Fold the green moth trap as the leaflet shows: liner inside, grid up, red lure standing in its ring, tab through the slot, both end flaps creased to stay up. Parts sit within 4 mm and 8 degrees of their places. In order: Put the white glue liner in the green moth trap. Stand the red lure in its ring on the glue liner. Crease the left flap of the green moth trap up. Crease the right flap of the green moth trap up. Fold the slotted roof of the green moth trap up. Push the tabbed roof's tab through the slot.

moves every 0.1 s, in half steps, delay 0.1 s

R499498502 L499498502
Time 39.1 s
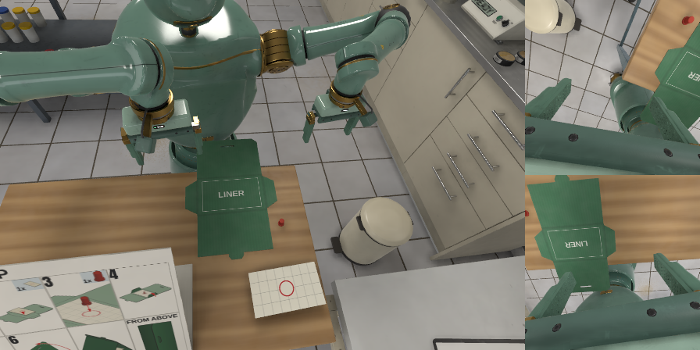C557 R460621338500600500404500472110e389578337 L553636371499600499404499471110e592592432

R499494502 L499494502
R499484502e500488504 L499484502e499490502
R498472504498500499500e498474510 L498472504498500499500e498478504
R498460505e498460514 L498460504e498464505
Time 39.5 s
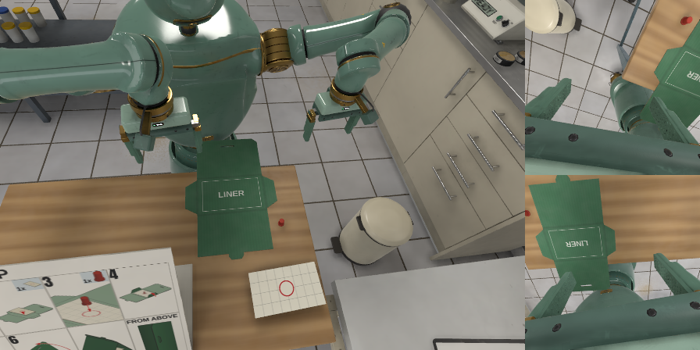C557 R460619338500600500404500472110e389576338 L553633371500600499404499471110e592591432

R498452505e501452518 L498452504e495456506
R499444502e502448521 L499444502e493450506
R500444500e502448521 L500444500e491450505
R499450502e501452518 L499450502e493454506
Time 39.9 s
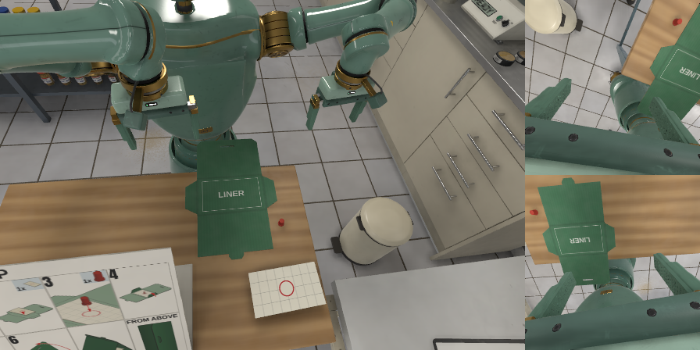C557 R460607338500600499404500472110e389566342 L553622372500600499404499471110e590582433

R499458502e502456516 L499458502e493456506
R500462500e501460513 L499462502e493458506
R500462500e501460513 L500460500e496460505
R500458500e502458514 L500458500e494458504
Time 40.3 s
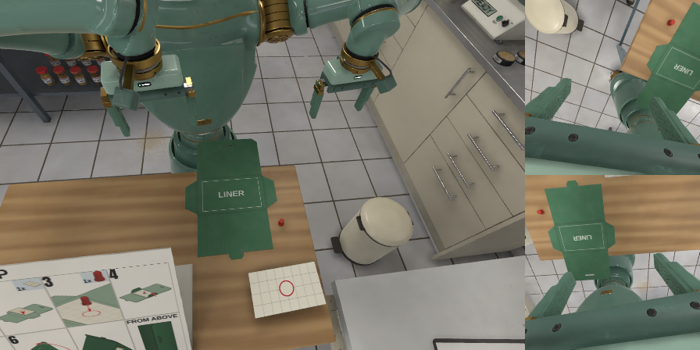C557 R460598339500600499404500472110e389557346 L553613372500600499404499471110e589572434

R499460502e501460512 L499462502e494460504
R499460502e501460512 L500460500e494460504
R500462500e503458512 L500460500e494458504
R500462500e503458512 L500462500e494460504
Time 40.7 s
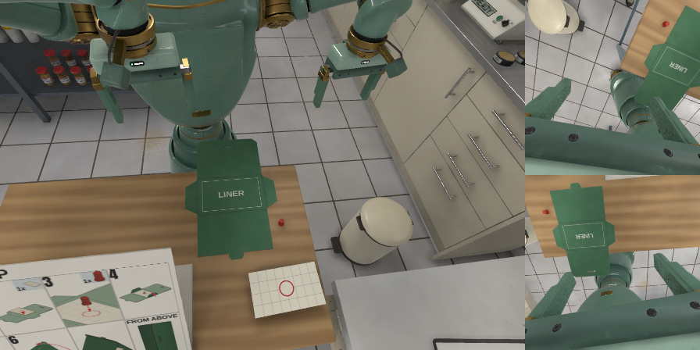C557 R460590338500600499404500472110e389548348 L553604372500600499404499471110e588563435

R500462500e503460512 L500462500e495460502
R501462498e502462510 L500462500e495462502
R501466498500500500500e503462508 L500466500500500500500e496464500
R500476500e502466505 L500476500e497468501
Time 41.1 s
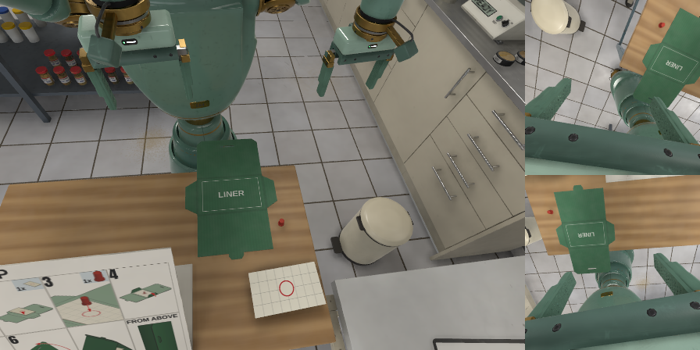C557 R460582338500600499404500472110e390539351 L553596371500600499404499471110e586554435

R500488500 L498488499
L501496498500500500500
R501500498
hold
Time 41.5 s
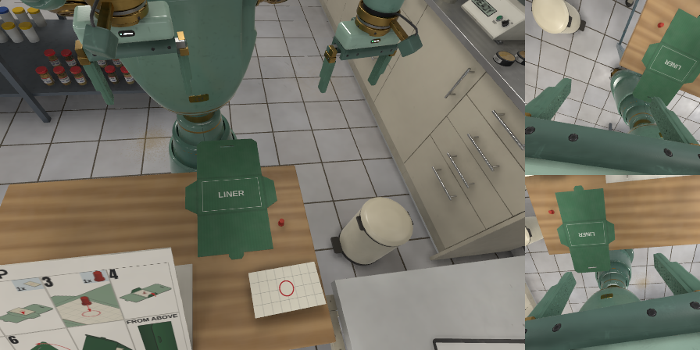C557 R460580338500600500404500472110e390535352 L553594371499600499404499471110e586550435

R499496502500500500500
L498498504
R499500502
R503502503503502499500
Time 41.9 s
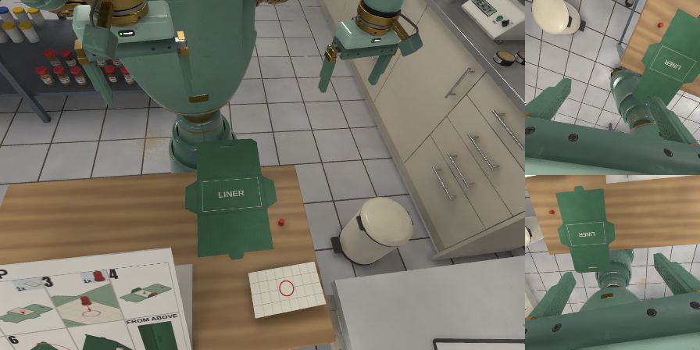C557 R460579338500600500404500472110e390535352 L553594371500600499404499471110e586550435

R507502508504502495500
R514504513507504490500e497504497
R521506516508508486500e495504498
R528506521512512483500e496510494
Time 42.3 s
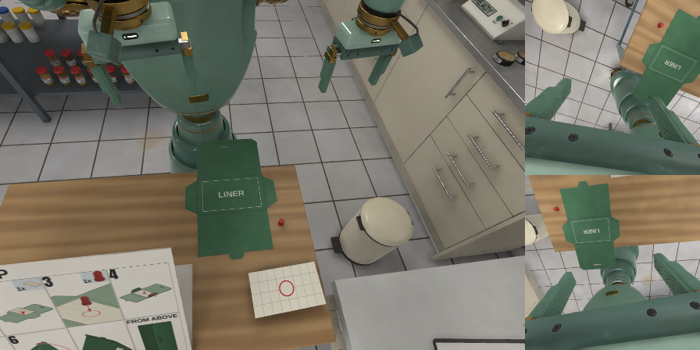C557 R463581340505600503403506475110e390536351 L553594371500600499404499471110e586550435

R534506526518514480500e493518490
R541504531524516476500e491520490
R545502536527522473500e490522489
R551494543533526471500e488524488
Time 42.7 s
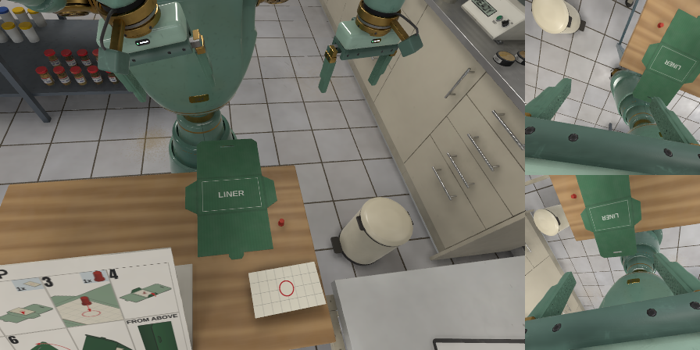C557 R471582345521596516404524488110e389539349 L553594371500600499404499471110e586550435

R556486547540530470500e488526488
R560476547549536469500e486530487
R561464545558542469500e484534486
R560450542566546470500e482536487
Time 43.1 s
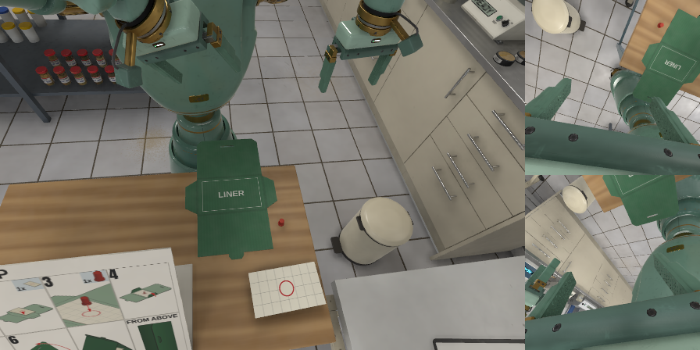C557 R484579355547580536412542522110e387544347 L553594371500600499404499471110e586550435

R557438534574548472500e482540487
R555424520584550474500e482542487
R549416502594552476500e481542489
R541412481605554481500e475544491
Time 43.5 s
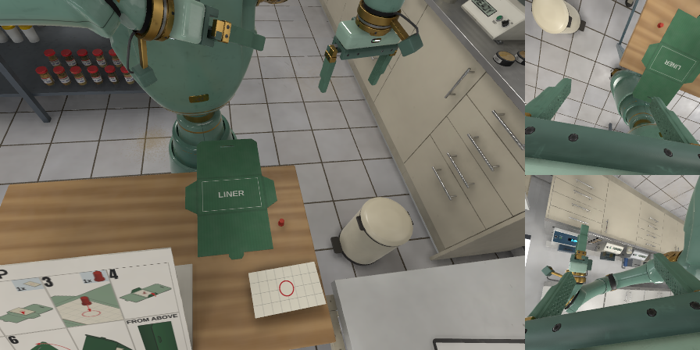C557 R496565361576543549437529572110e384551344 L553594371500600499404499471110e586550435

R530416458614554485500
R519424434619552488500
R508440414626550488500
R497462394631548491500
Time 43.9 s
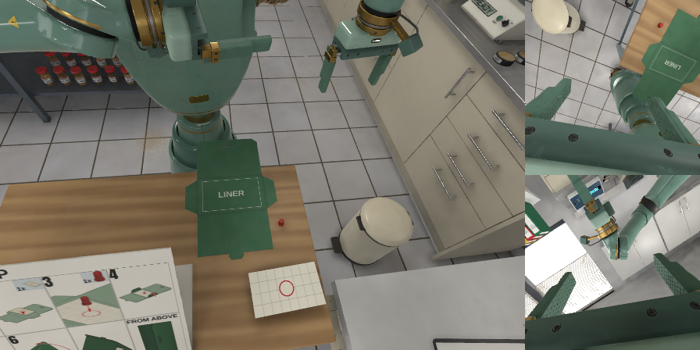C557 R502548350595499531471460587110e380560343 L553594371499600499404499471110e586550435

R485490382635546492500
R474520377637546491500
R464554379637546491500
R453584389635546492500
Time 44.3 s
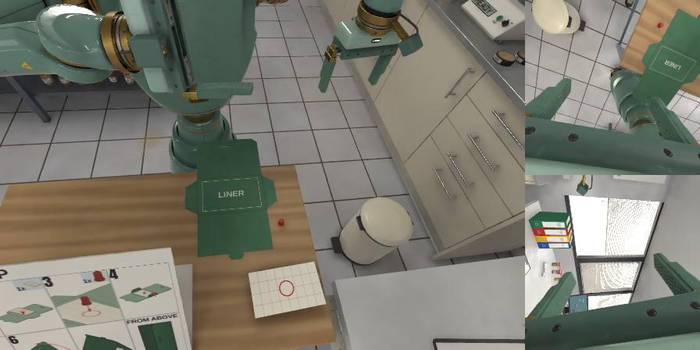C557 R497550322597486479487401505110e374572342 L553594371500600499404499471110e586550435

R444608405631546495500e477540507
R436628428626548497500
R429642453621550499500
R424650479615552503500e480534511
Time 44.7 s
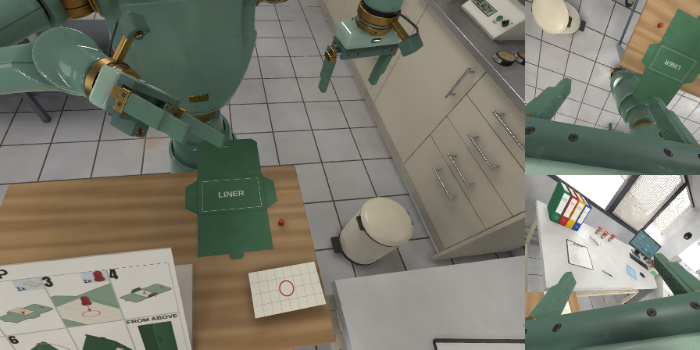C557 R486573306585514450474428435110e370579344 L553594371500600499404499471110e586550435

R418648503606552508500e482534512
R414642525597552513500e482530512
R411630541588552518500e482526512
R412614555579548520500e486524511
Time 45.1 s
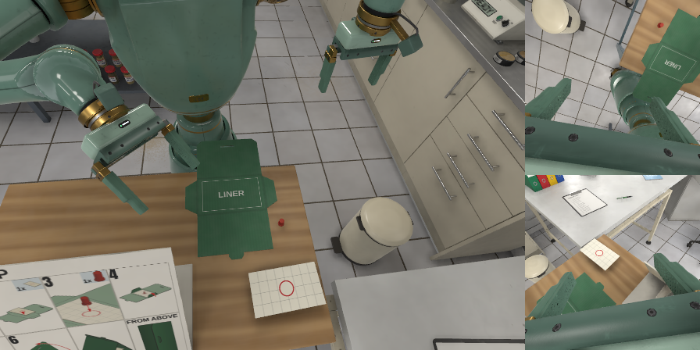C557 R468604308563559449445487417110e365586347 L553594371499600499404499471110e586550435

R411600561568544524500e484522512
R413584566560542527500e486520511
R418568566553538528500e484518511
R423556564545532527500e489516510
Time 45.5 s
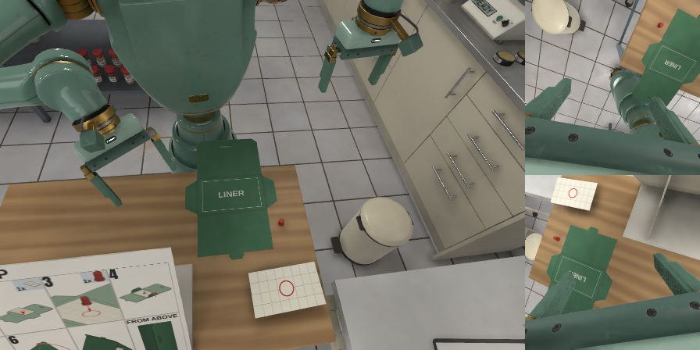C557 R450624321537588469421512440110e361591350 L553594371500600499404499471110e586550435

R428544558537528525500e489514510
R435532552531524525500e491512509
R442524546524520524500e492510507
R450518539519516522500e492508507
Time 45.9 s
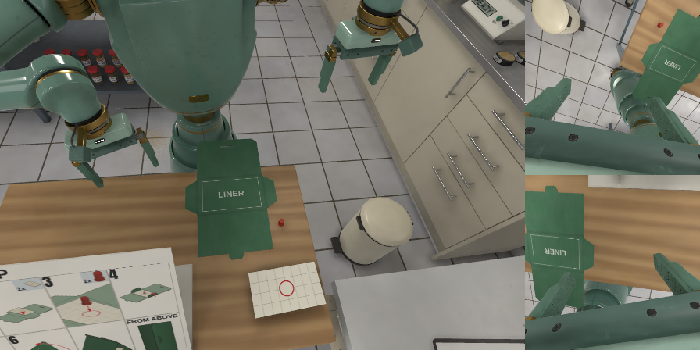C557 R434633334514598489408509462110e357595353 L553594371500600499404499471110e586550435

R457514533516514518500e495508506
R464510526513510515500e496506505
R473508521510508511500e497504503
R481504513507506510500e497502503
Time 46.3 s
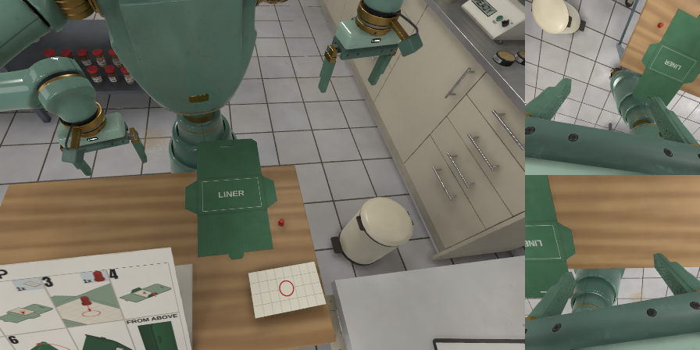C557 R426636340504600498405503469110e356597354 L553594371500600499404499471110e586550435

R488502508e499502502
R496500505
hold
hold
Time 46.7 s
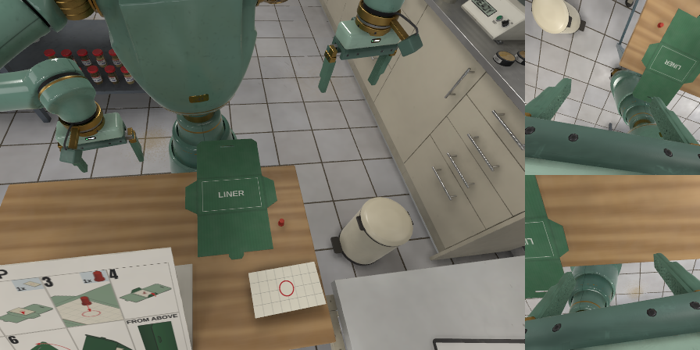C557 R424636341500600500404500471110e355597354 L553594371500600499404499471110e586550435

R499500502
hold
B502500498
B506502494
B511504488
B516505482
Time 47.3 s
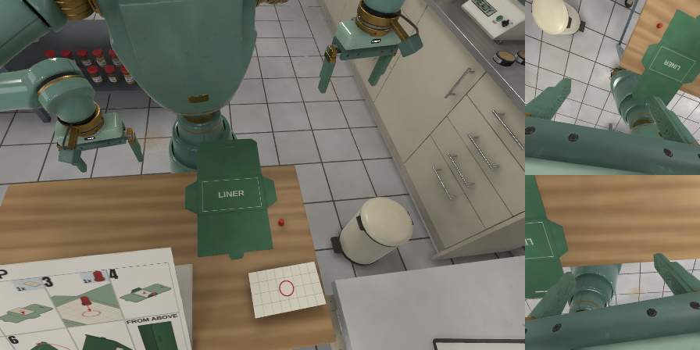C557 R424636340500600500404500472110e355597354 L553594369500600499404499472110e587550430

L501500498 B520505478
B523506474
B524507473
B524507473
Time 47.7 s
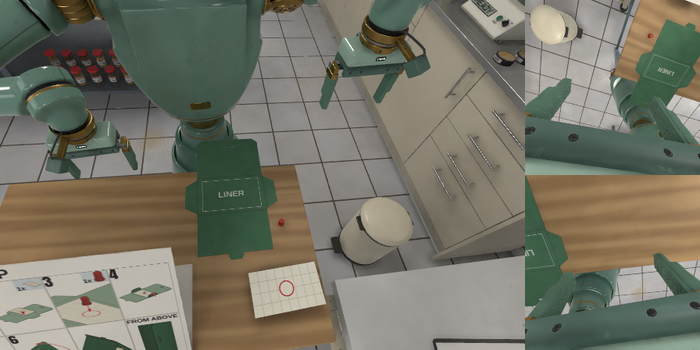C557 R421636335500600500402500479110e353597353 L552594353500600499402499479110e591550412

B523506475
B520506478
B516505482
B511503488
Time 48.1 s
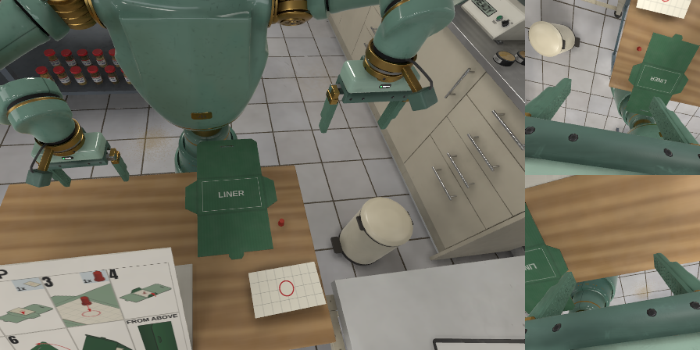C557 R419636329500600500401500485110e352597353 L550594340499600500401499485110e592550398

B505501494
hold
hold
hold
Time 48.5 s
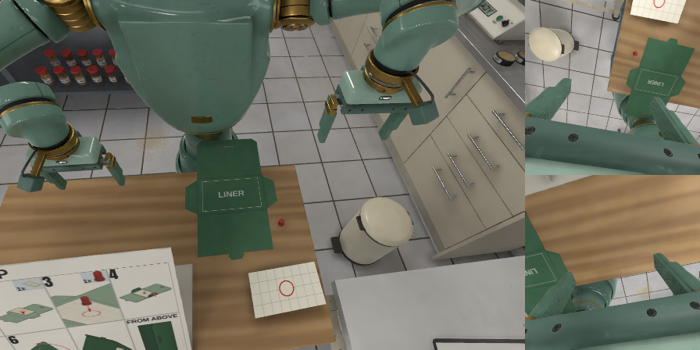C557 R417636328500600500401500488110e351597352 L549594335499600499401499487110e593550393

hold
hold
hold
L492524483500516500500
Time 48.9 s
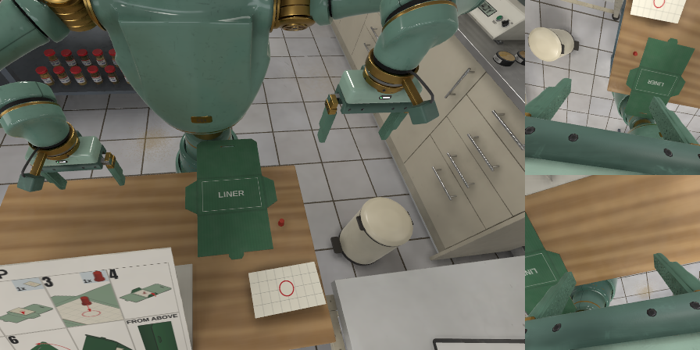C557 R417636328500600500401500488110e351597352 L549594335499600499401499487110e593550393

L486550463500530500500
L481562454500536500500
L481560454500536500500
L482560457498536499500
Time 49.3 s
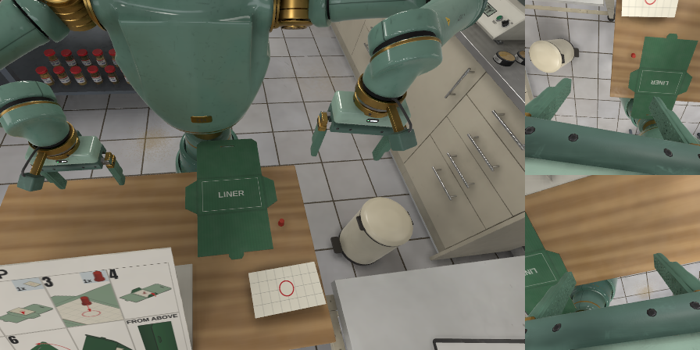C557 R417636328500600500401500488110e351597352 L546604327500600500400500509110e590555383

L480560456497538501500
L481560454499538502500
L483560455500536500500
L483560455498536499500
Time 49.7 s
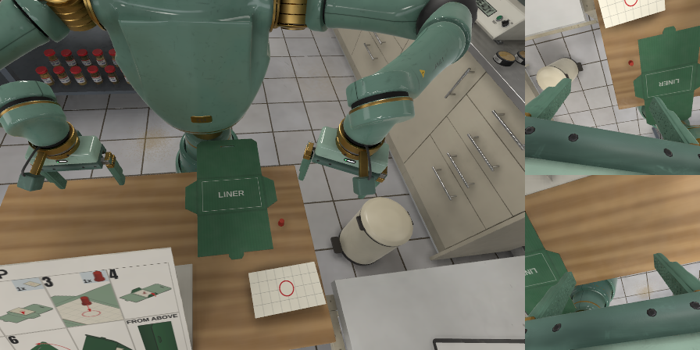C557 R417636328500600500401500488110e351597352 L543616319499600501405499533110e587561376

L482560457497536501500
L480560456497536501500
L481560454497538501500
L481560454498538499500
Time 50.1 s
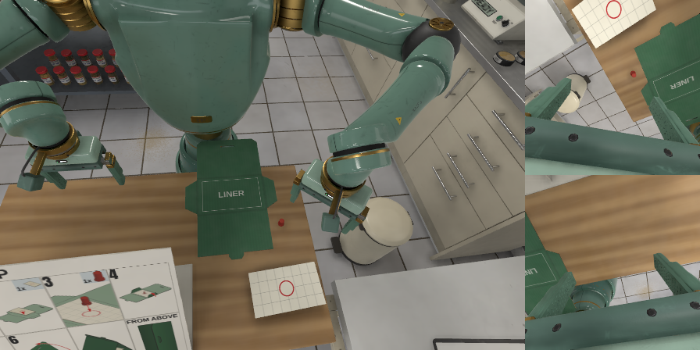C557 R417636328500600500401500488110e351597352 L539629309500600501417499556110e582569367

L483560455498536499500
L483560455498536499500
L481560454497536501500
L480558456497536501500
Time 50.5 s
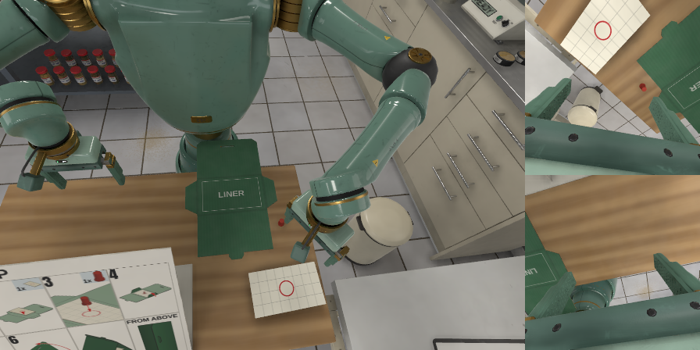C557 R417636328500600500401500488110e351597352 L535642299500600501436499577110e574579359

L482558457498536499500
L483560455498538499500
L482560452498538499500
L482560452498536499500
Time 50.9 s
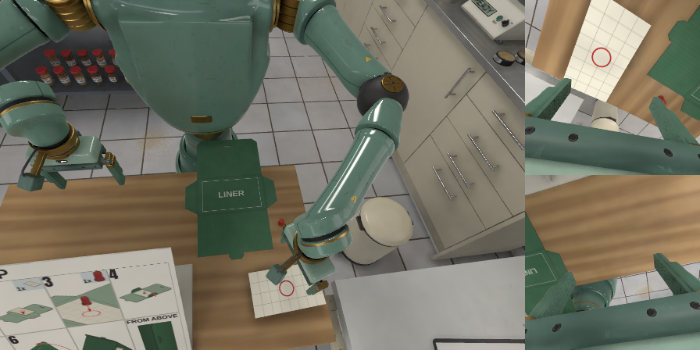C557 R417636328500600500401500488110e351597352 L532655290500600501460499592110e563588353

L482554457497534501500
L489534475497522501500
hold
L501500498
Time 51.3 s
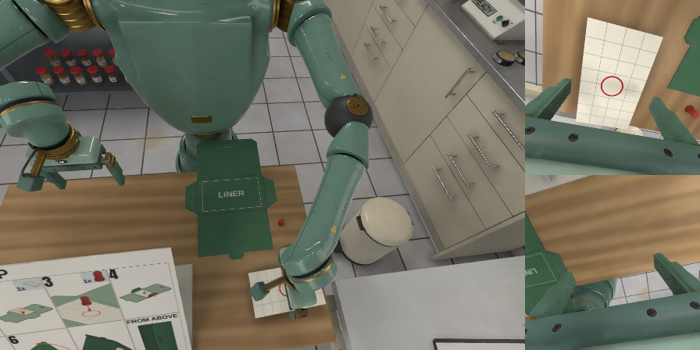C557 R417636328500600500401500488110e351597352 L528666282499600501482499598110e550596348

hold
hold
R500506504500500500495 L501520503498498499500
R503512508501500498489 L503538508498496499500
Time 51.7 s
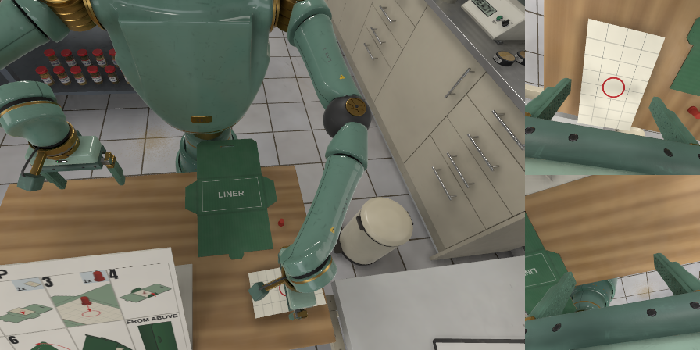C557 R417636328500600500401500488109e351598353 L528667281500600500482500598110e550597349

R505514509 L502536505
R505514509501500498495 L502522501
R504514511
R504514511498500499495 L499500502500500500485
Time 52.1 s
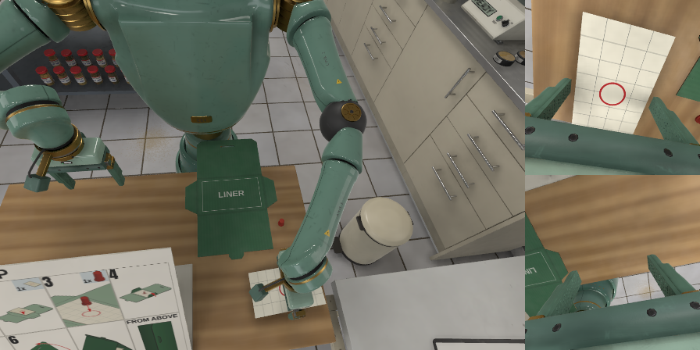C557 R418639329501600500401501488094e351599353 L529674282500600500480500598110e549600349

R505514509 L499498502
R505514509501500498494
R505514509
R503514508501500498495 L499494502
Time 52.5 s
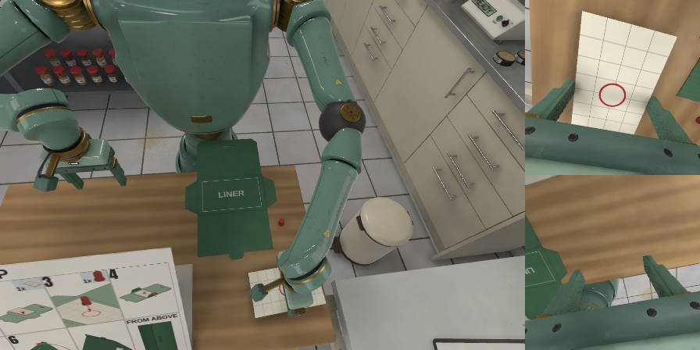C557 R419642331502600500401502488083e351602354 L529674282500600500480500598099e549600349

R504514511 L498468504e516476498
R504514511501500498495 L494442513
R504514511 L479450541
R503514508498500499494 L465474574502502501500
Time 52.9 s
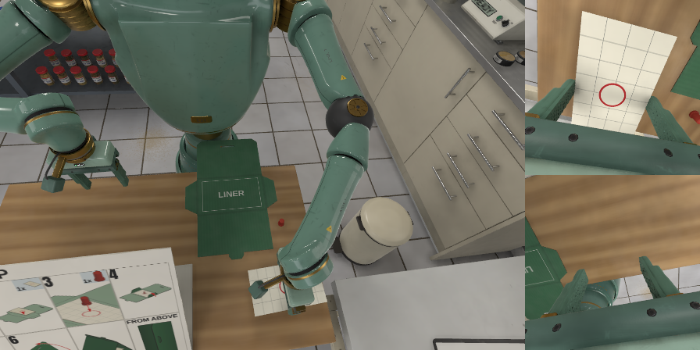C557 R420646333503600501401503488073e351604355 L528667283500600499480501598099e553595349

R505514509 L457492592502504501500
R505514509501500498495 L452500597
R505514509 L452502597502502501500
R503514508501500498494 L452502597
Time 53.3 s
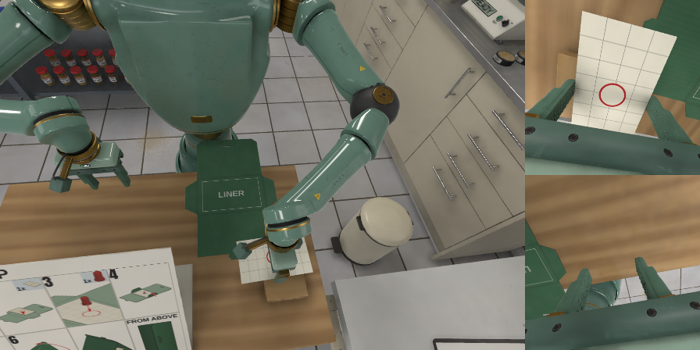C557 R421649335504600501401504488062e351606357 L519664300500600499482501598099e565593355

R504514511 L452502597502502501500
R504514511498500499495 L450504596504504502500
R505514509 L450504596
R503514508501500498495e502518510 L450504596502502501500
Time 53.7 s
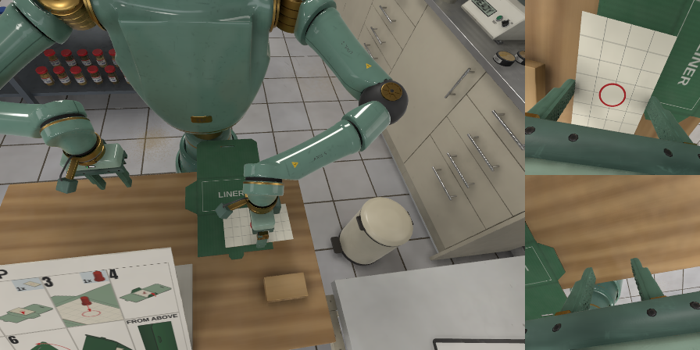C557 R422652336505600501401505488051e351608358 L508665321500600499484501599099e569593357

R503514508 L452502597500504500500
R503514508499500497494 L452502597
R503514508 L454504593503502499500
R502514510500500500495 L455510587503502499500
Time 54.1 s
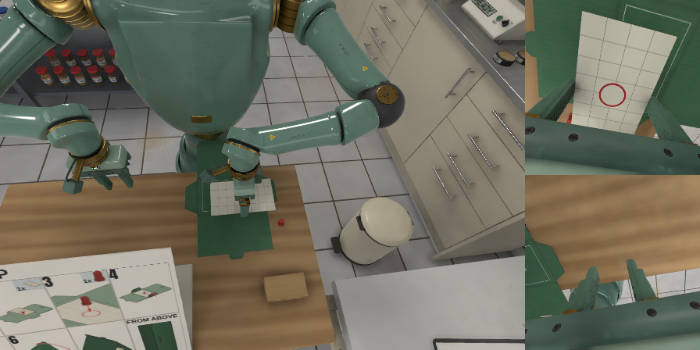C557 R423656338506600501401506487040e351612360 L498666341500600499486501599099e567594356

R505514509 L465528568502502501500
R505514509501500498500 L478542545
L490530522
L497510507
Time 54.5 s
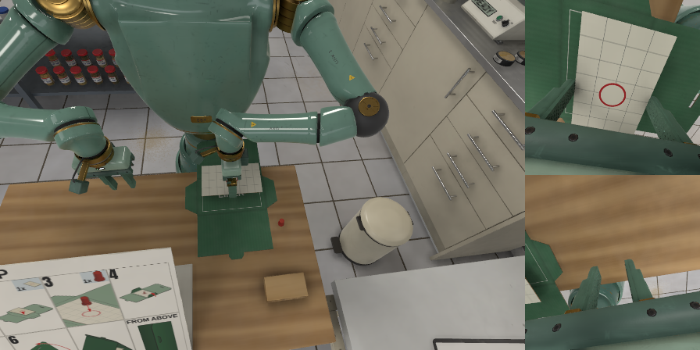C557 R423659340507600501401507487035e352614361 L491672356500600500487500599099e560599354

hold
L500500500
L500502496
L503510479
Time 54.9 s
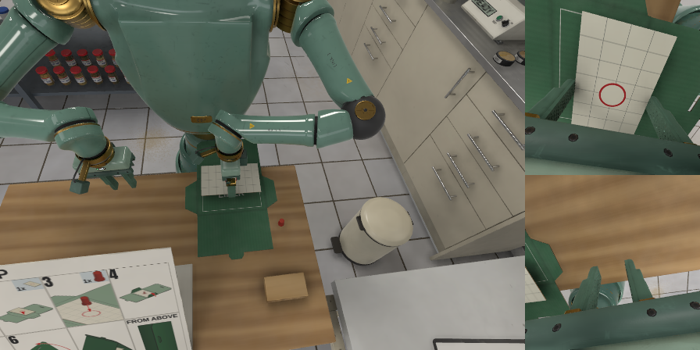C557 R423659340507600501401507487035e352614361 L490673356500600500487500599099e560600354

L504520462
L504524462
L503524473
R500498500 L502518486498498499500
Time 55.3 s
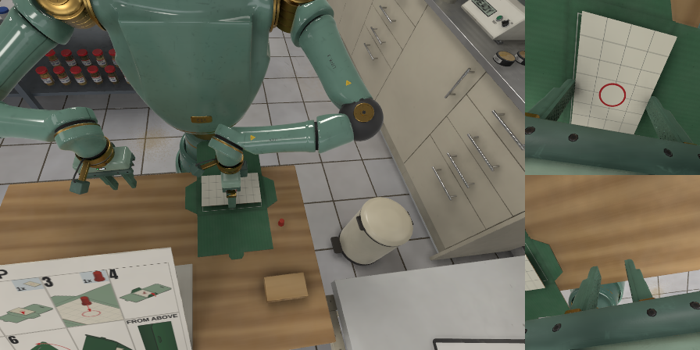C557 R423659340507600501401507487035e352614361 L491678349500600501487500599099e560603355

L500512496
R500500500500498500500 L500506500
R500500500 L500502500500500500511
R500498500
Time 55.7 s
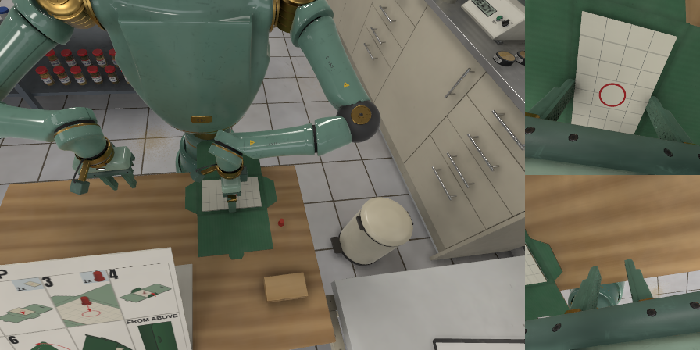C557 R423659340507600501401507487035e352614361 L491680348500600500486500599099e559604355

hold
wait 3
L501494503
R500498500 L502468501
L503444499500498500495
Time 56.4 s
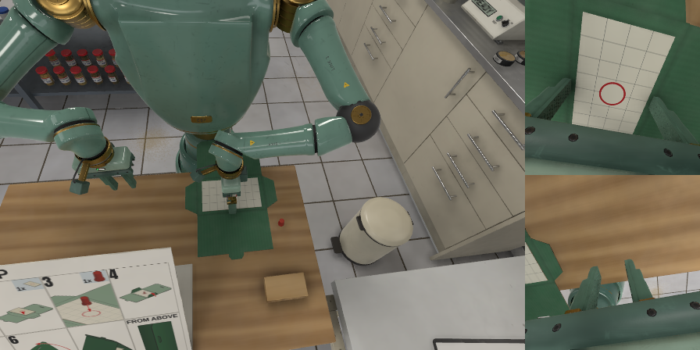C557 R423659340507600501401507487035e352614361 L491680348500600500486500599110e559603355

L511442494500486500500
R500500500 L521456487500472500495
L527474484500466500500
L530488483500466500495
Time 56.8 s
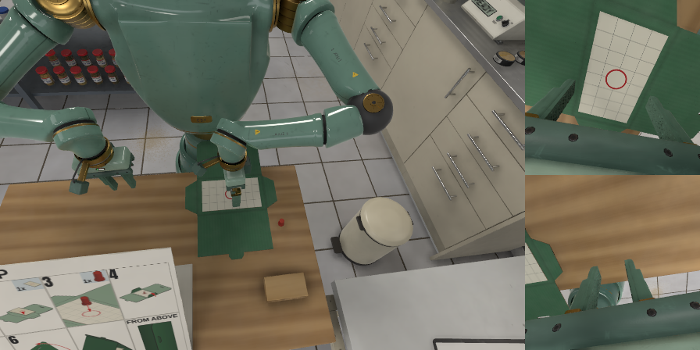C557 R423659339507600501401507487035e352614361 L493669347500600500475500597100e563595354

R500498500 L530496483500466500500
L528498482500464500495
R500498500 L528498482500464500500
L530498483500466500494
